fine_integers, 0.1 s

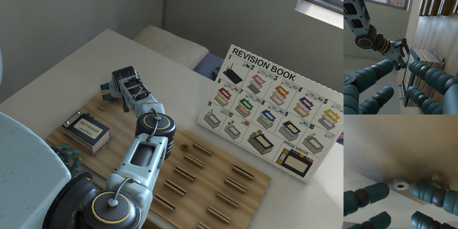R 610 119 16, 39 39 -84, -71 70 0, 21, tips 19 -19 109, 19 19 109, -19 19 109, -19 -19 109. L 266 45 105, 99 -7 -10, -11 -17 -98, 17, tips 19 17 131, 19 -16 131, -19 -16 131, -19 16 131. Base. Camera -67 -373 897, 60 24 -77, 47 -88 9
60956,11858,1612,-9999,23893,2984,2122,1860,-1870,10917,1857,1872,10883,-1857,1883,10891,-1857,-1862,10882,26621,4491,10483,-13905,12394,-13318,1672,1871,1654,13114,1857,-1638,13075,-1857,-1644,13075,-1857,1602,13091,0,0,0

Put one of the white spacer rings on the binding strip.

60947,11916,1517,-9987,23894,2985,1953,1860,-1621,10907,1857,1625,10880,-1857,1634,10887,-1857,-1611,10877,26630,4484,10479,-13895,12397,-13314,1691,1871,1690,13109,1857,-1638,13070,-1857,-1638,13079,-1857,1615,13097,-14,3,-1
